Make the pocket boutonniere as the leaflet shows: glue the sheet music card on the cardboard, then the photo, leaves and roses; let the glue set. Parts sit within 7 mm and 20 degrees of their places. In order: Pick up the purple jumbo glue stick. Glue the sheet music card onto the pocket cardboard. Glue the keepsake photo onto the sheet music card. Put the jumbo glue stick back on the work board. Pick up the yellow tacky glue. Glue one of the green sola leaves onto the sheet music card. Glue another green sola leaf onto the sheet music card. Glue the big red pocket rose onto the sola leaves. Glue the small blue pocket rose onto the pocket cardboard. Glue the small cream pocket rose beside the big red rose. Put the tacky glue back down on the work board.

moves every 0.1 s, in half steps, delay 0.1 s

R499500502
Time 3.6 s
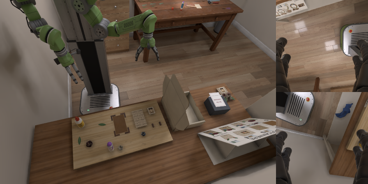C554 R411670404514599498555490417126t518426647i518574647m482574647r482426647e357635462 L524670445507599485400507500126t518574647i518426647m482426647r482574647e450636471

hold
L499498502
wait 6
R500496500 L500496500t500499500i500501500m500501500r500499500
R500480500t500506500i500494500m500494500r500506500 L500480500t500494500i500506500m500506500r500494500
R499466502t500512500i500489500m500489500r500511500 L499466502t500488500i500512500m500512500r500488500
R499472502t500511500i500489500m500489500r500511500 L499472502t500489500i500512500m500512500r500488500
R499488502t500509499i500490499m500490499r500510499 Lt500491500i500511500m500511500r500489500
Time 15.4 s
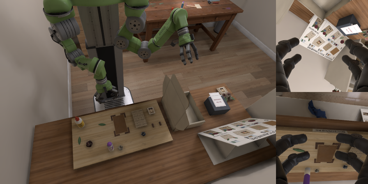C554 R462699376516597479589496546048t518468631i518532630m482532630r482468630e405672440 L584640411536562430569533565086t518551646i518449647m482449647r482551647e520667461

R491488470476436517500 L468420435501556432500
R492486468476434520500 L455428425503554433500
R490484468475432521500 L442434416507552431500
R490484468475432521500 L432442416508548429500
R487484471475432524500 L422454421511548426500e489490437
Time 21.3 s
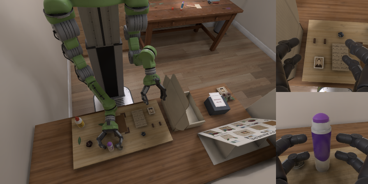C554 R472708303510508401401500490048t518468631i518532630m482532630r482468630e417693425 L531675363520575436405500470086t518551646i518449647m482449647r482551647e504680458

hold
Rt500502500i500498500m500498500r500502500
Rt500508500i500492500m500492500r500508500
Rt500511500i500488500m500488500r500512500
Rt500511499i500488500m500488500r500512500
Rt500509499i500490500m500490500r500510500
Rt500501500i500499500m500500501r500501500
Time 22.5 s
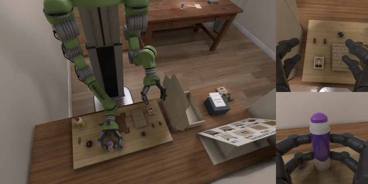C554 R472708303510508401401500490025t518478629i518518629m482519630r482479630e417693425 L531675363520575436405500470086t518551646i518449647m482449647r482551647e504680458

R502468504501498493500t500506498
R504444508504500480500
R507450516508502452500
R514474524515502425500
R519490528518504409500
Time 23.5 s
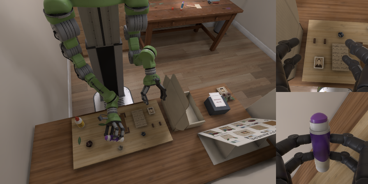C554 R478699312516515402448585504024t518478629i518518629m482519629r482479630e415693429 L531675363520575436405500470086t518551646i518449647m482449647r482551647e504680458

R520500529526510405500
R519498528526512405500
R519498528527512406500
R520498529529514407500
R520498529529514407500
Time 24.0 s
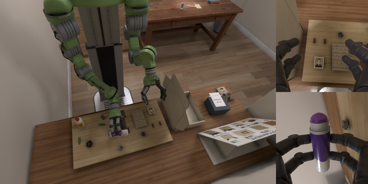C554 R483699319522521405530592527024t518478629i518518629m482519629r482479630e413695431 L531675363520575436405500470086t518551646i518449647m482449647r482551647e504680458

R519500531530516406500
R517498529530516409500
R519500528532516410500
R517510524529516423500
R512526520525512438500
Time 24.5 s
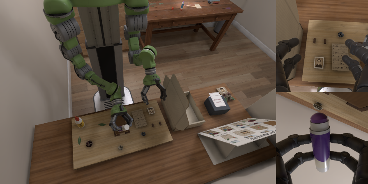C554 R489699327528526407588531535024t518478629i518518629m482519629r482479630e412697433 L531675363520575436405500470086t518551646i518449647m482449647r482551647e504680458

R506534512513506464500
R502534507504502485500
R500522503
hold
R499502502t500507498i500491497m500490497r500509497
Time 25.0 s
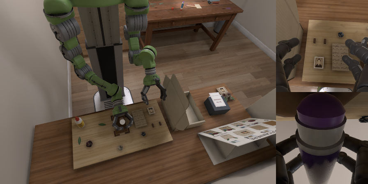C554 R491707329530527409595500531010t518483627i518510626m482511626r482490625e411698434 L531675363520575436405500470086t518551646i518449647m482449647r482551647e504680458

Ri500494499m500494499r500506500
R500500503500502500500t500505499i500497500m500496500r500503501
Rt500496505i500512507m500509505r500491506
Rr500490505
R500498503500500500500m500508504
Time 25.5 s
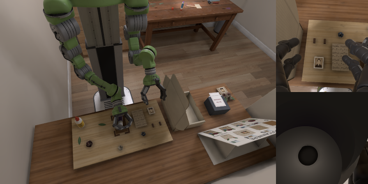C554 R490707329531528409594500533000t518488627i518505625m482507627r482493627e411698434 L531675363520575436405500470086t518551646i518449647m482449647r482551647e504680458

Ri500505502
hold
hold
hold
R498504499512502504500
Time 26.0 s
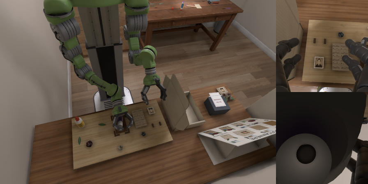C554 R491707329532528409594500533015t518484631i518515631m482515631r482485630e411698434 L531675363520575436405500470086t518551646i518449647m482449647r482551647e504680458

R498508496524500509500
R501508496530500511500
R500510497531500510500
R500510497531500510500
R500510497531500510500
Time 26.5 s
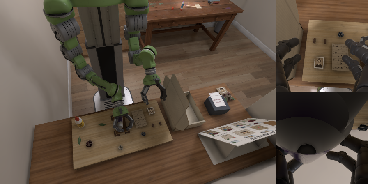C554 R491710329529546416595500533015t518484631i518515631m482515631r482484630e415696430 L531675363520574436405500470086t518551646i518449647m482449647r482551647e504680458

R501510496530500511500
R501510496530500511500
R499510494532500511500
R499510494532500511500
R499510494530500511500
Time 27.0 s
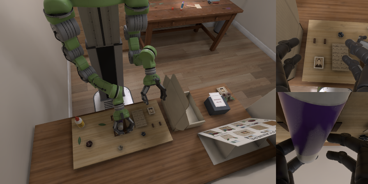C554 R491714328523569432594500533015t518484631i518515631m482515631r482484630e423692422 L531675363520574436405500470086t518551646i518449647m482449647r482551647e504680458

R498510490525500510500
R499504486518500507500
R497502485510500503500
R497500485506500502500
R497498485504500501500
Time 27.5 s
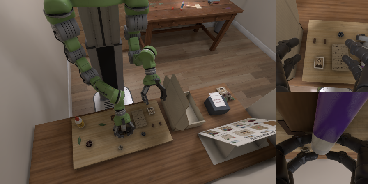C554 R491716325518582446594501533015t518484631i518516631m482515631r482484630e429687413 L531675363520575436405500470086t518551646i518449647m482449647r482551647e504680458

R498498490
hold
hold
hold
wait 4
R499478502t500495500i500505500m500505500r500495501
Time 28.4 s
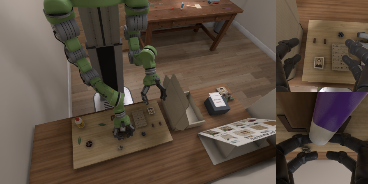C554 R490716323518584448594500533015t518484631i518516631m482515631r482484630e430686411 L531675363520575436405500470086t518551646i518449647m482449647r482551647e504680458

R497458503503502500500t500490500i500510500m500511500r500490500
R496448515510506500500t500485500i500515500m500516500r500485500
R494452526519508502500i500512500r500488500
R494466536525512505500t500493500r500492500
R491478539527516504500
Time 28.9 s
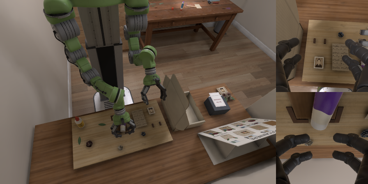C554 R490708325516587453595499530042t518470631i518529631m482529631r482472631e433682408 L531675363520574436405500470086t518551646i518449647m482449647r482551647e504680458

R490488544530518504500
R490492544532516505500
R492492545531516507500
R492492545531518507500
R492494545529518508500
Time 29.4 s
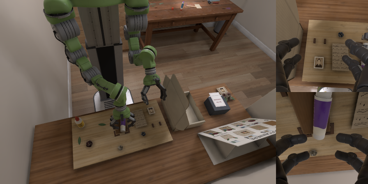C554 R488704336507596474599497516048t518468631i518532631m482532631r482468631e436676405 L531675363520575436405500470086t518551646i518449647m482449647r482551647e504680458

R492494542529516508500
R493496528519510505500
hold
R497500503
R499498502502500501500
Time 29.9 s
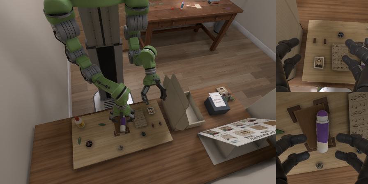C554 R486703345501600492600500505048t518468631i518532631m482532631r482468631e438669403 L531675363520575436405500470086t518551646i518449647m482449647r482551647e504680458

hold
hold
R500526500500502500500
R501550498e497526503
R500556497500502500500e495526506
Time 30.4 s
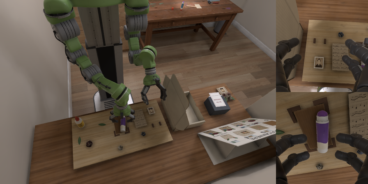C554 R486705345500600492600500504048t518468631i518532631m482532631r482468631e438670403 L531675363520574436405500470086t518551646i518449647m482449647r482551647e504680458

R500544497
R498538499
R498534499498500499500
R497522500
hold
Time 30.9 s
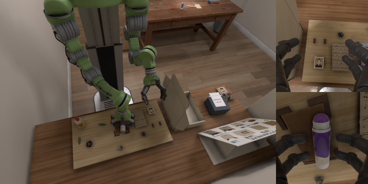C554 R486717344500600492600501503048t518468631i518532631m482532631r482468631e437676404 L531675363520575436405500470086t518551646i518449647m482449647r482551647e504680457

R499498502
hold
Rt500502500i500497500m500497500r500503500
Rt500508500i500491500m500492500r500508500
Rt500511500i500488500m500488500r500512500
Rt500511500i500488500m500488500r500512500
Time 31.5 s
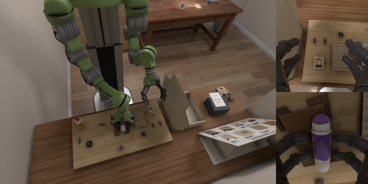C554 R486718343500600492600500503038t518472631i518527631m482527631r482473631e437676404 L531675363520575436405500470086t518551646i518449647m482449647r482551647e504680457

Rt500510500i500495500m500495500r500507500
Rt500501500i500499500r500501500
Rt500498497i500493496m500493496r500506496
Rt500501496i500486493m500487493r500512494
Rt500506495i500483491m500483491r500516492
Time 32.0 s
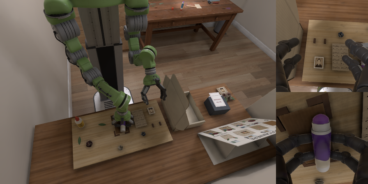C554 R486718344500600492600500503026t518478630i518520630m482521630r482479630e437676404 L531675363520575436405500470086t518551646i518449647m482449647r482551647e504680457

Ri500487493m500486493
R499494502i500488494m500487494
R499474502
R499452502i500488495
R499438502
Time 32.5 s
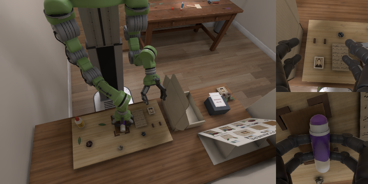C554 R486715343500600492600500503024t518478629i518518629m482519629r482479630e437676404 L531675363520575436405500470086t518551646i518449647m482449647r482551647e504680457

R499442502
R499462502
hold
hold
hold
R501496493474494491500
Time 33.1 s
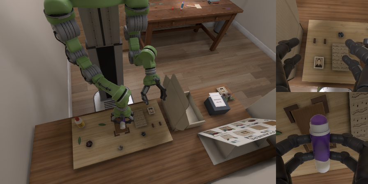C554 R486706344500600492600500503024t518478629i518518629m482519629r482479630e438670403 L531675363520575436405500470086t518551646i518449647m482449647r482551647e504680457

R503492484446486484500
R505490484433482481500
R505490481431484483500
R506492479430486484500
R508494478429486486500
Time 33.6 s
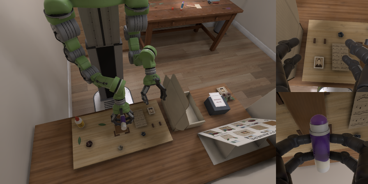C554 R488704338513587453599493516024t518478629i518518629m482519629r482479630e430684415 L531675363520574436405500470086t518551646i518449647m482449647r482551647e504680457

R508494478428488488500
R506496479428488488500r500516491
R505502481432490489500
R505512484441492490500
R506526492461494494500
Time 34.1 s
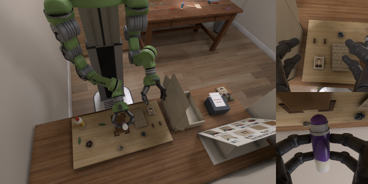C554 R490702331527544414596497529024t518478629i518518629m482519629r482480630e416696431 L531675363520575436405500470086t518551646i518449647m482449647r482551647e504680457

R503532500481496498500
R499522502
R499510502
hold
hold
